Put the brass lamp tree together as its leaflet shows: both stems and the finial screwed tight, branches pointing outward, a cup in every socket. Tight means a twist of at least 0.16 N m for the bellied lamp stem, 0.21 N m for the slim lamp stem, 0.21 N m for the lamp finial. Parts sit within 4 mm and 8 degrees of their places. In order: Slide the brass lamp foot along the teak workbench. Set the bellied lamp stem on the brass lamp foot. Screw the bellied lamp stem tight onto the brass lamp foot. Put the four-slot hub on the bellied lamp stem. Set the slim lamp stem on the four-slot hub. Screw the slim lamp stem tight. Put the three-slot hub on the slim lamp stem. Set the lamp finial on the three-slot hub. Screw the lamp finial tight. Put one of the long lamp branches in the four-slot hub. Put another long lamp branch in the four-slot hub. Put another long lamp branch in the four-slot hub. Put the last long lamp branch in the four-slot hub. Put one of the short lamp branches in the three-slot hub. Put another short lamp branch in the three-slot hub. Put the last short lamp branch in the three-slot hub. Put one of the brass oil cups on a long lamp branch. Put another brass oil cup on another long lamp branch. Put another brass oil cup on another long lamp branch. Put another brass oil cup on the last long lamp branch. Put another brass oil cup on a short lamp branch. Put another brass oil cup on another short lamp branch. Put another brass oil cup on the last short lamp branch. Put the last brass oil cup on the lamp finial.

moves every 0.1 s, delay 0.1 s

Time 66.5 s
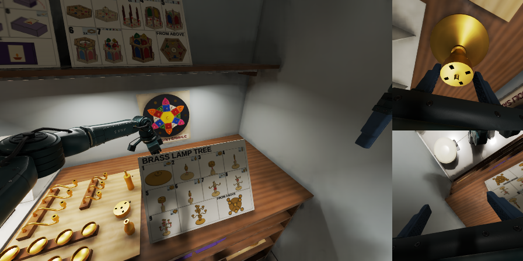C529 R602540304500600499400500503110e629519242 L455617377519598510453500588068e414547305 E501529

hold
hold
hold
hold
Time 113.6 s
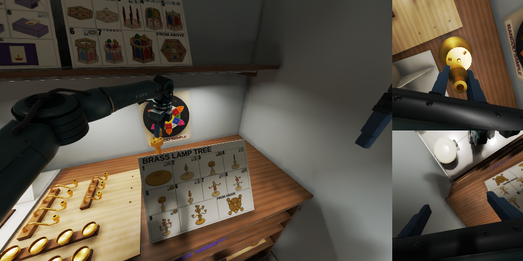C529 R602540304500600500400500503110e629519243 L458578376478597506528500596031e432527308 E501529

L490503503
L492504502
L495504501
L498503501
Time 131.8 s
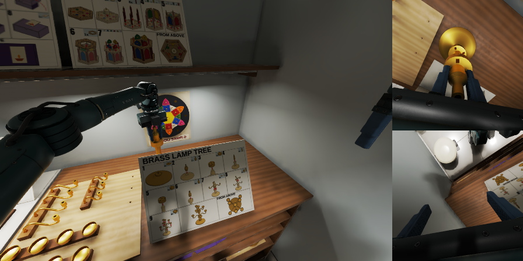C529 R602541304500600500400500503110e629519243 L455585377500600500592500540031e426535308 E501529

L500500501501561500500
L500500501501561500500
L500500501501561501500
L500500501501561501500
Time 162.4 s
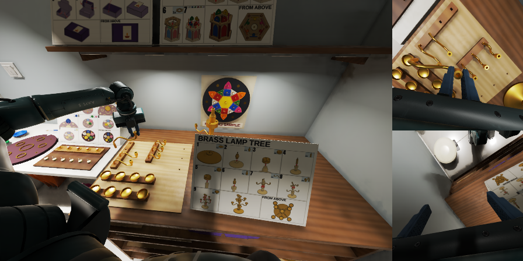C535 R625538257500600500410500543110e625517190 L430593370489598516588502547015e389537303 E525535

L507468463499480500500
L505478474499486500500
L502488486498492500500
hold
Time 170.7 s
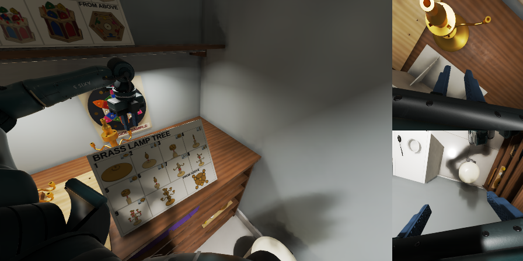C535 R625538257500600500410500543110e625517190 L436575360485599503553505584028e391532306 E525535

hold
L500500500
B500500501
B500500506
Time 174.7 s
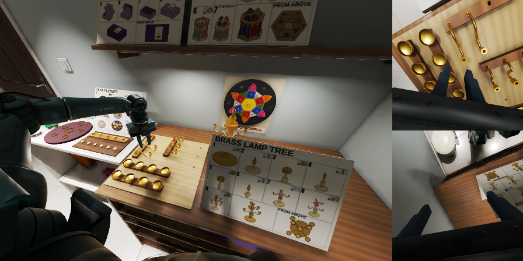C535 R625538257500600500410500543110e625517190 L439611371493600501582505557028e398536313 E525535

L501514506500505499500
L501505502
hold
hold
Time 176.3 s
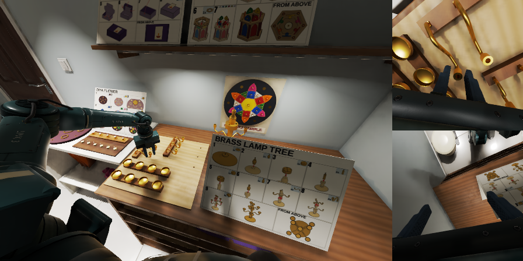C535 R625538257500600500410500543110e625517190 L440629373495600501587504549028e403541318 E525535

L500500500500500500472
hold
hold
hold
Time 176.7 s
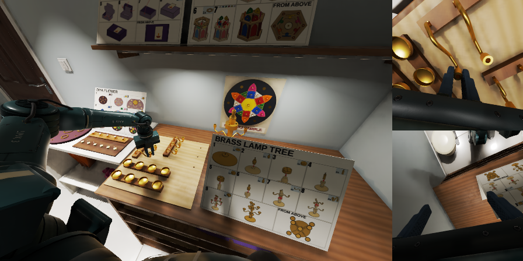C535 R625538257500600500410500543110e625517190 L440629373495600501587504549016e403541318 E525535

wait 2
L500498500
L500494500
L500487500
L500482500
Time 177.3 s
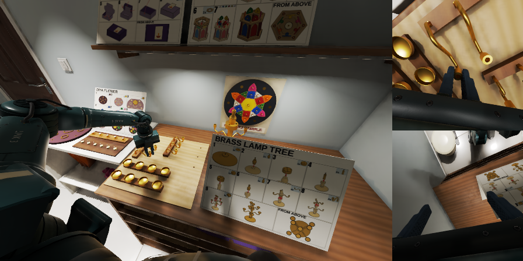C535 R625538257500600500410500543110e625517190 L440628373495600501587504549015e403541318 E525535

L505476498500501500500
L514472494500503500500
L525466490500505500500e502488501
L536461486499507500500e507484504
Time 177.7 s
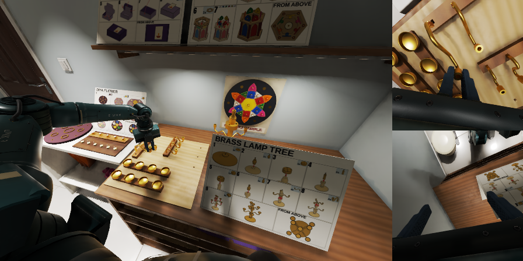C535 R625538257500600500410500543110e625517190 L444617372495600501589504546015e401539316 E525535

L543457484499508500500e512481507
L546457482499508500500
L547456482499508500500
L546457481499509499500
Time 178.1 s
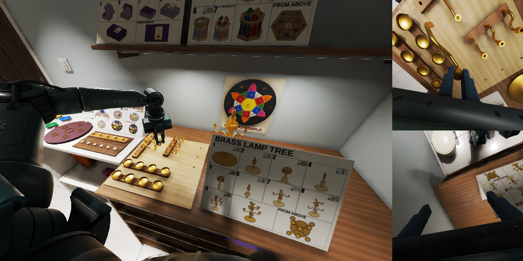C535 R625538257500600500410500543110e625517190 L462600365495600501593504536015e405532318 E525535

L547456481499509499500
L547456482499508499500
L546457482499508500500
L546456482500509499500e533475508
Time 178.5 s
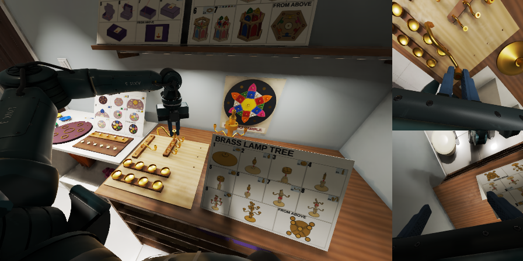C535 R625538257500600500410500543110e625517190 L483579356496600500597503523015e418521323 E525535

L547456482500509499500e535474506
L546456482500508499500e537475504
L546456482499508500500e540476502
L547456482499509500500e542477499
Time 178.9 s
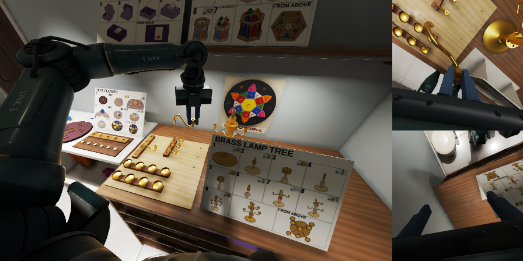C535 R625538257500600500410500543110e625517190 L501563350497600501599502512015e429514325 E525535

L546457482500509499500
L546457482500508499500
L546458482500508499500
L546462483500508499500
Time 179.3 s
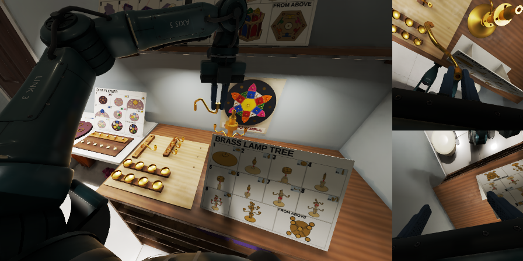C535 R625538257500600500410500543110e625517190 L520544342498600500600502500015e447504324 E525535

L542476488500508499500
L538494494500507500500
L533518501500506500500
L528539507500505499500
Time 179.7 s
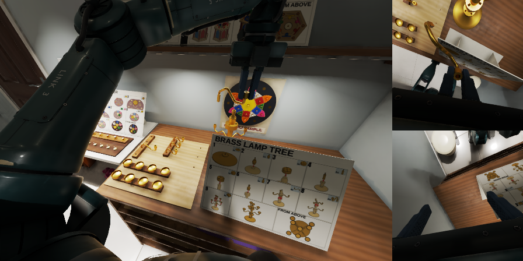C535 R625538257500600500410500543110e625517190 L537537338498600500599502489015e466500320 E525535

L525553512500505499500
L524558514500504499500
L524560514500504499500
L524560514501504499500
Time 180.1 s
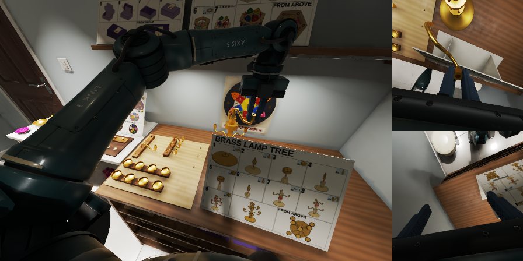C535 R625538257500600500410500543110e625517190 L548559342499600499598500482015e475510322 E525535

L523559514501504500500
L521557514500504500500
L516551515500504499500
L507541518
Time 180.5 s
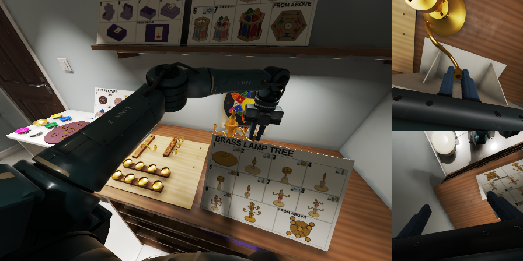C535 R625538257500600500410500543110e625517190 L558586348499600499597500475015e487527323 E525535

L499528518
L495517514
L496509509
hold
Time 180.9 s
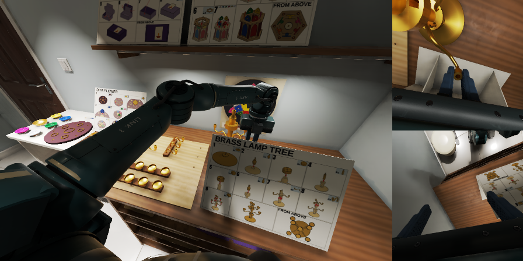C535 R625538257500600500410500543110e625517190 L557595354500600499597500475015e488533324 E525535

L499500501
hold
hold
L501502500
L501504499
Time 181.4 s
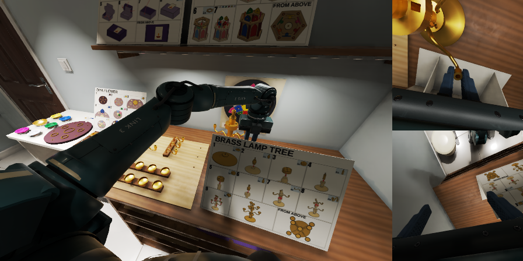C535 R625538257500600500410500543110e625517190 L557595354500600499597500475015e488533324 E525535

L501506498
L501506499501500500500
L501506500
L501506500
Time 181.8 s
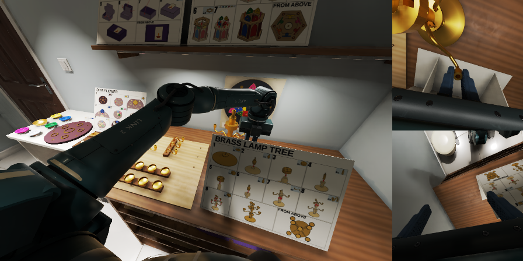C535 R625538257500600500410500543110e625517190 L557598354500600500597500475015e488534324 E525535

L500506499
L500506500
L500506500
L500505500
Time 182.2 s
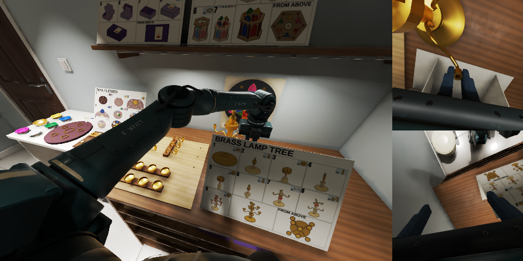C535 R625538257500600500410500543110e625517190 L557601354500600500597500475015e489536324 E525535

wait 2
L500500500
hold
L500501500
L500506500
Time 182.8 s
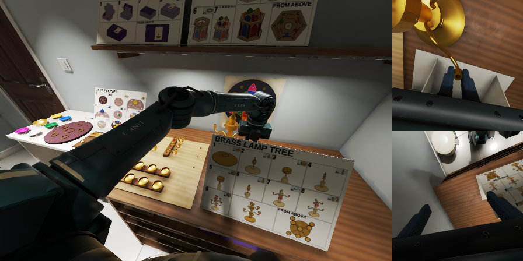C535 R625538257500600500410500543110e625517190 L557601354500600500597500475015e488536324 E525535

L500510500
L500509500
L500505500500500500513
L500502500
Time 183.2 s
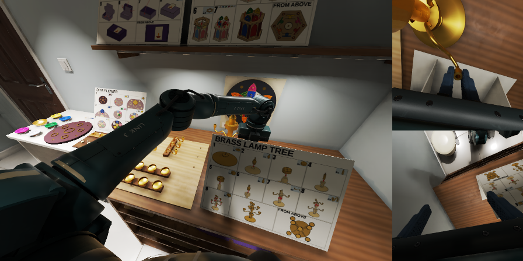C535 R625538257500600500410500543110e625517190 L557605354500600500597500475015e489538324 E525535

hold
hold
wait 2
L499492500
L497483501e497488501
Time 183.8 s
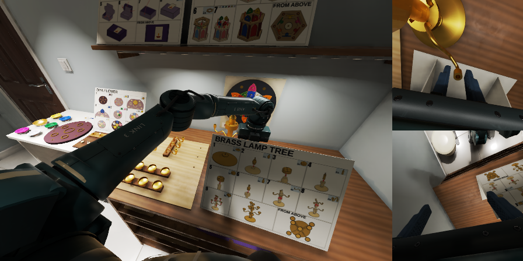C535 R625538257500600500410500543110e625517190 L557605354500600500597500475028e489538324 E525535

L489473503e487480504
L478469506501500500500
L465466510502500500500
L455467513502500500500
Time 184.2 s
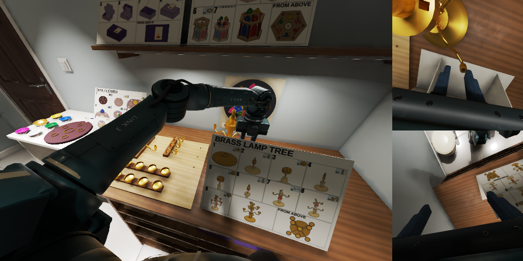C535 R625538257500600500410500543110e625517190 L552595355500600501597500475028e483531326 E525535

L449472514503500500500
L446478515503500500500
L444486516503501501500
L441493517503501501500
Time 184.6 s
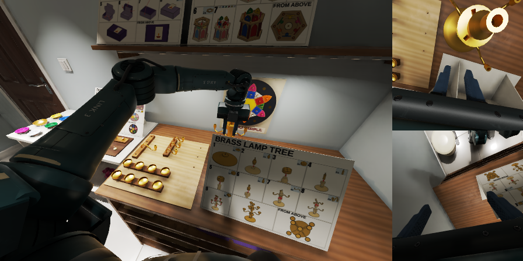C535 R625538257500600500410500543110e625517190 L533583361501600505597500475028e462522330 E525535

L441498517503500500500
L440499518503500500500e448497494
L439500518503500500500
L440500517503500500500
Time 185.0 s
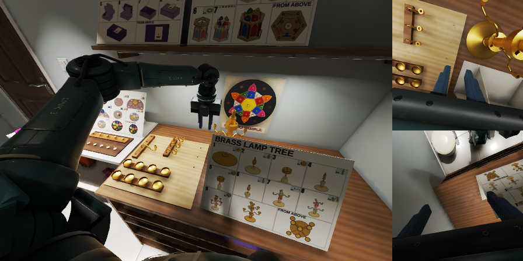C535 R625538257500600500410500543110e625517190 L507581368501599510597502474028e439520330 E525535

L440500517503500501500
L440501517504501501500
L443505517504501500500
L446512516503500500500
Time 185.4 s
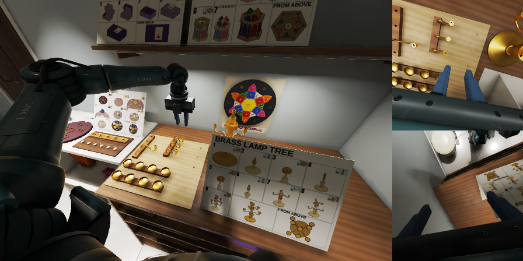C535 R625538257500600500410500543110e625517190 L482582376501599515596503474028e420523325 E525535

L452523514502500500500
L458534512502500500500e478514489
L463544511503500500500
L467549511
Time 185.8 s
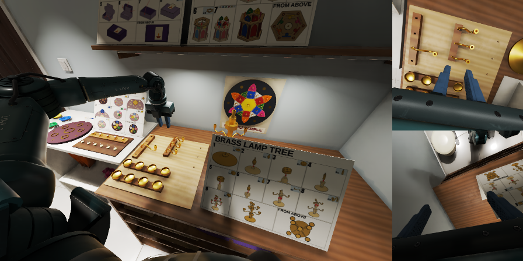C535 R625538257500600500410500543110e625517190 L460593382502598519596504473028e405531318 E525535

L468553510502500500500
L470551509502500500500
L475541507502500501500
L483529505
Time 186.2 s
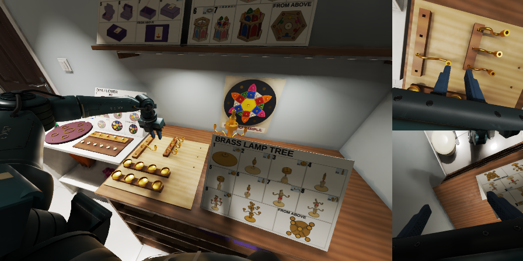C535 R625538257500600500410500543110e625517190 L446614386501598522596505473028e402538317 E525535

L492515503501500500500
L497505501
hold
hold
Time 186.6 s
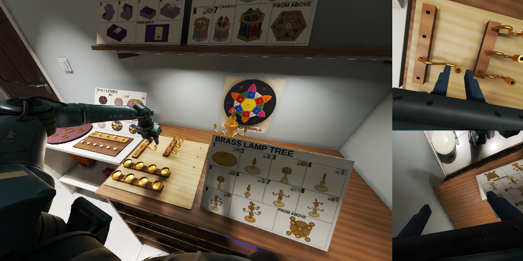C535 R625538257500600500410500543110e625517190 L443620387501597523596505473028e402540317 E525535

hold
hold
L500503500
L500506500
L500511500
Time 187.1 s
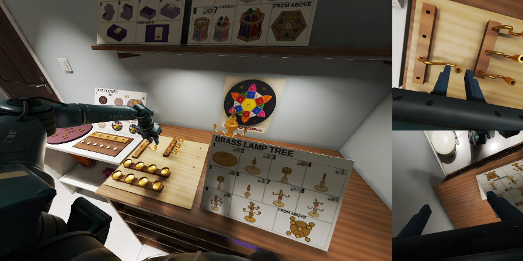C535 R625538257500600500410500543110e625517190 L443621387501597523596505473028e402540317 E525535

L500514500
L500517499
L500516500
L500513500e504500502
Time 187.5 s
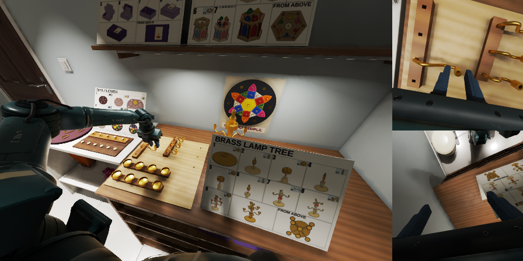C535 R625538257500600500410500543110e625517190 L443626387501597523596505473028e403542318 E525535

L500508500
hold
hold
L501500500
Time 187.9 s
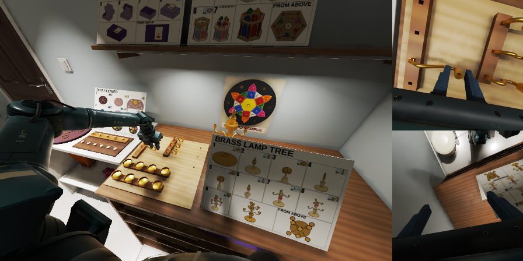C535 R625538257500600500410500543110e625517190 L443629387501597523596505473028e404542319 E525535

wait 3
L500500500500501500472
hold
L500500500500500500500
hold
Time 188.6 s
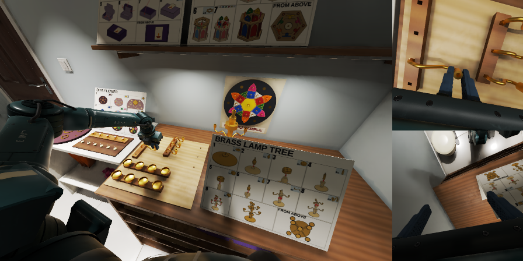C535 R625538257500600500410500543110e625517190 L443629387501597523596505473015e404542319 E525535

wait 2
L499498500
L499493500
L500487500
L500482499
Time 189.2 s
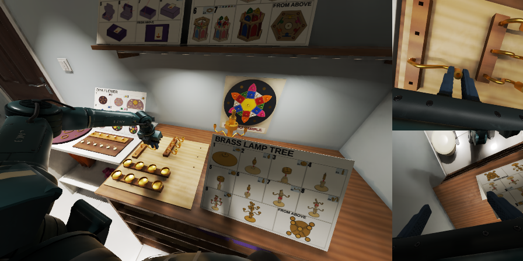C535 R625538257500600500410500543110e625517190 L443627387501597523596505473015e404542319 E525535

L506480497499506501500
L515478494497515503500
L529478490496527505500
L540478486494537505500
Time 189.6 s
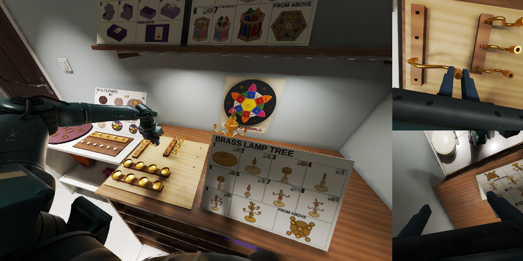C535 R625538257500600500410500543110e625517190 L448619385502598520591507459015e403539318 E525535

L546479482493544505500
L549479482493547504500e523489514
L549479481494548503500e525489514
L549478481494548501500e527491514
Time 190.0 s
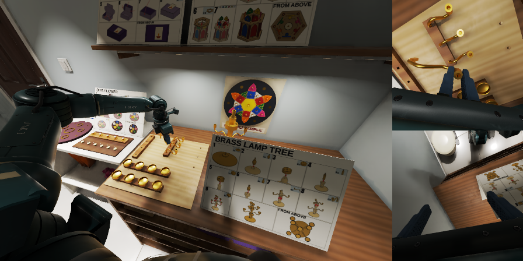C535 R625538257500600500410500543110e625517190 L467610378505600508548505412015e410536323 E525535

L549478482495548500500e528492513
L549478482495548498500e531492513
L548479481495547496500
L549479482495547495500
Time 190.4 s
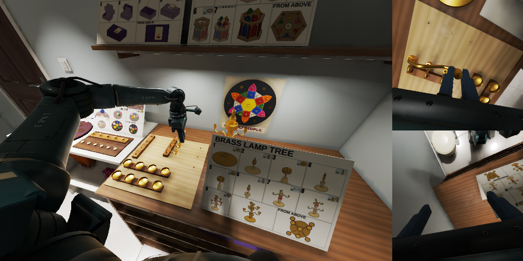C535 R625538257500600500410500543110e625517190 L487601370507600496481497402015e422532328 E525535

L548479482496547494500
L547481484497545493500
L542488488497537493500
L536498496498525494500
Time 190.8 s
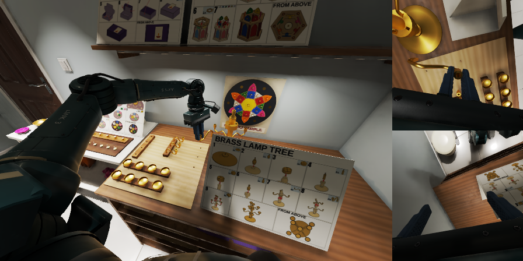C535 R625538257500600500410500543110e625517190 L507593363510598484425497434015e436531332 E525535

L527505502499514496500
L517509505
L509508505
hold
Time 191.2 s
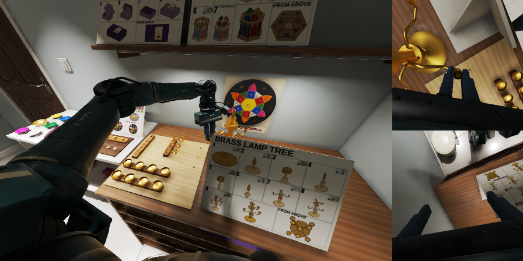C535 R625538257500600500410500543110e625517190 L517595363511597480414499449015e448534334 E525535

L501500501
hold
hold
L500502500
L500504500500501500500
